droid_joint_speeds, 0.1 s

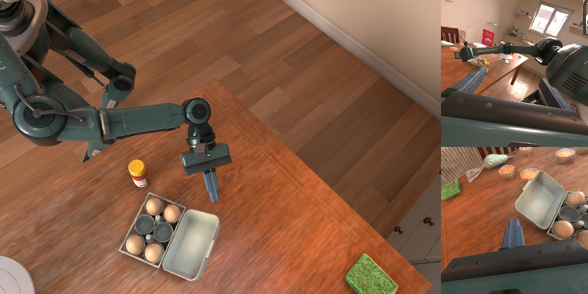R joints 60 46 -72 70 -163 84 98, 593 -505 90, 31 -76 -57, -92 -38 1, 0. L joints 43 30 -19 101 -51 87 -43, 394 85 361, -35 -93 -8, -93 34 11, 110. Torso joints 365. Camera 562 -708 766, 5 45 -89, 99 6 9

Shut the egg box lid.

[0.01, -0.09, -0.05, -0.19, -0.03, -0.11, 0.02, 1.00, 0.00, 0.00, 0.00, -0.01, 0.00, 0.00, 0.00, 0.00, -0.002]
